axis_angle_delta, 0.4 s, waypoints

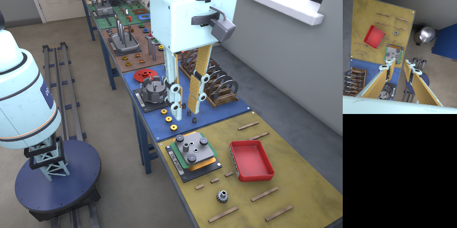R 524 -611 251, -1 1 -100, -100 -9 1, 34. Camera 344 -944 584, 29 66 -69, 92 -40 0

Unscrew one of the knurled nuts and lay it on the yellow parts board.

position: 1.3 -2.0 -4.5; rotation: -0.02 0.00 -1.00 35.7
